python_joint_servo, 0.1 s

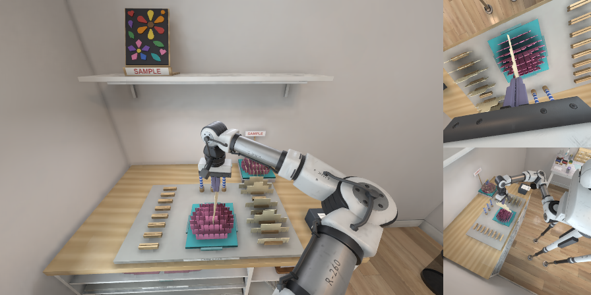R joints 58 103 -75 112 -72 98 -115, 675 2 213, 0 0 -100, 14 99 0, 0. Torso joints 642. Base. Camera 261 -3 620, 87 -3 -49, -4 -100 0
arm.servo_j([1.012, 1.804, -1.313, 1.957, -1.260, 1.716, -2.003])
arm.gripper.move(0.000)
torso.move(0.642)
base.move(0.000, 0.000, 0.000)

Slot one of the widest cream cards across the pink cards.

arm.servo_j([0.969, 1.792, -1.316, 2.002, -1.259, 1.711, -2.041])
